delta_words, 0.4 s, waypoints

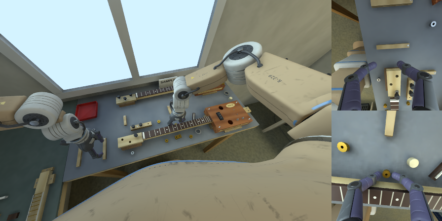R 65 625 297, 0 100 0, 94 0 34, 23, tips 0 -20 146, 0 19 147. L -311 545 139, 0 100 0, -25 0 97, 47, tips 0 32 146, 0 -32 146. Base. Head -14 57. Camera 647, 0 84 54, 100 0 0

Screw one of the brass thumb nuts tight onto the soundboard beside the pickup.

R down 6 tipaway 0 close 23t500508500i500491499 L right 1 tipaway 0 open 1t500500500i500499500 B500500499 E500500
